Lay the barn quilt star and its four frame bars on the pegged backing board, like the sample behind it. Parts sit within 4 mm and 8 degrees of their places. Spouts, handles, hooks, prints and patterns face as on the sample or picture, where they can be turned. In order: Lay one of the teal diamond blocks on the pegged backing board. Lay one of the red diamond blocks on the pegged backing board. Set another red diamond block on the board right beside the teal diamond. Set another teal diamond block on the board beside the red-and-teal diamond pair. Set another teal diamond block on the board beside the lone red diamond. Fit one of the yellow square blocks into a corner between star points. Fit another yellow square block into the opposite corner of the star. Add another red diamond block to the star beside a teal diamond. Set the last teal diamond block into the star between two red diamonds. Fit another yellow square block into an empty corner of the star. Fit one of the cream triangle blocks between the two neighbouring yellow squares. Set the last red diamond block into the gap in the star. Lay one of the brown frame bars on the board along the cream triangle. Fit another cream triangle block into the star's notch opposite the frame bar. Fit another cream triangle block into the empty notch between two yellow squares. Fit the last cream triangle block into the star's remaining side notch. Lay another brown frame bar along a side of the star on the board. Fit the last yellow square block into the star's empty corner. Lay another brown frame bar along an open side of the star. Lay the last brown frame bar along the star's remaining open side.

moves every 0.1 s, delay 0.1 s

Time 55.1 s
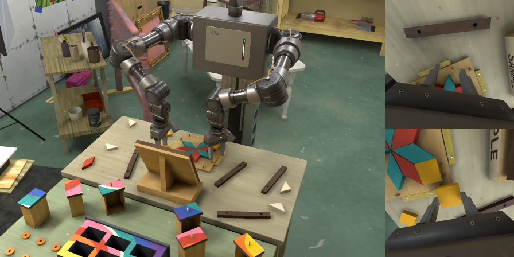C534 R474769616501600502460502408052e434667643 L536769597501600500413500450047e588672575

R562499488503500498500 L553500445500489500500e562489491
R561499489503500498500e549504476 L552500447500489500500e556490495
R560500489503499498500e552504477 L552500446500489500500
R558500489503499499500 L552499446499489500500
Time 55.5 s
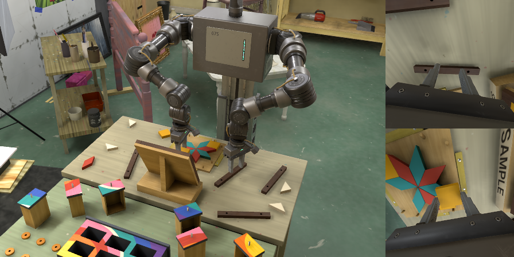C534 R498768611503600507461508408052e453669632 L555769576500600501422500438047e610668572

R549502491502500499500 L553501446499489500500
R537502493502500499500 L553500445500489500500
R520504496 L552500446500489500500
R508506499 L549501448500490500500e520499504
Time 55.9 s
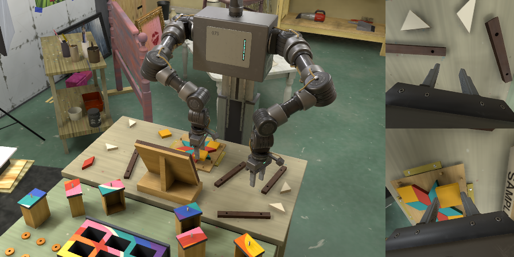C534 R515769607504599510461511409052e467672628 L575769554500600501431500427047e624667573

R501505500 L541504457499491500500e511500502
R500504500 L531508467499493500500
L517512482
L508514492
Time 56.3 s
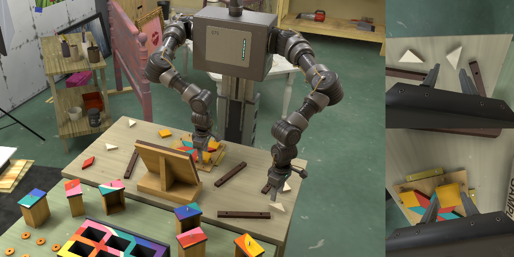C534 R516771606504599510461511409052e468673628 L589771538499600500440500420047e627669574

L501512499
L500509500
L499505501
hold
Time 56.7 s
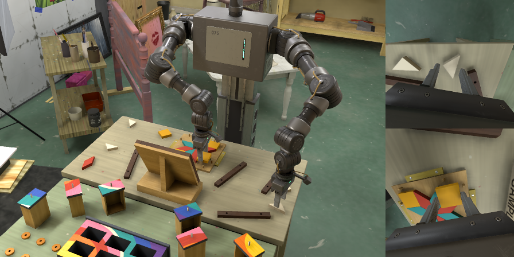C534 R516771606504599510461511408052e468673628 L590775537500600500440500420047e626671574

hold
hold
R499501500 L500501500
R499503500 L500502500
R499505499 L500504500500500499500
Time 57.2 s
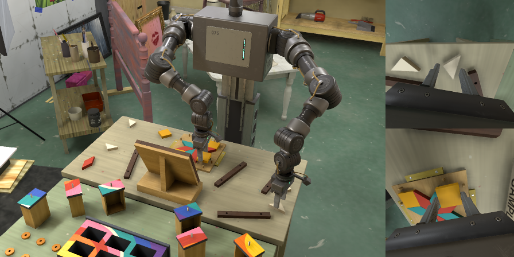C534 R516771606504599510461511408052e468673628 L590776537500600500440500420047e626672574

R499507499 L500505500
R499508500500501500500 L500507500
R499508501 L500507500
R500507502 L499507501
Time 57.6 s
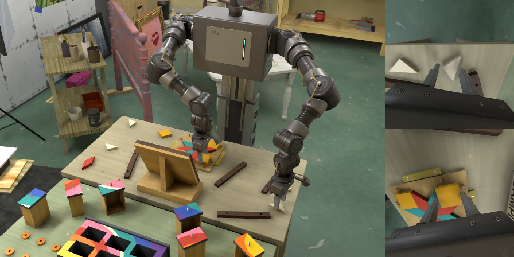C534 R516774606504599510461511409052e468675628 L590778537500600500440500420047e624673574

R499506502 L500505501
R499504502 L500503500
R499503501499500500510 L500502500500499500485
R500501501500500500508
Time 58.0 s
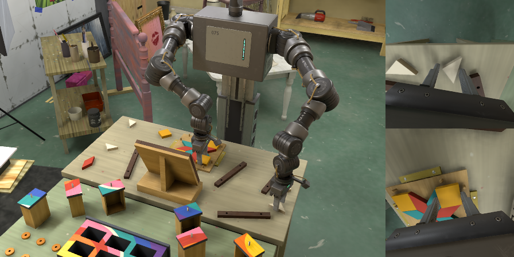C534 R515776607504599510461511409052e468676628 L590780537500600500440500420047e624674574

R500500500500500500500
R500500500
hold
hold
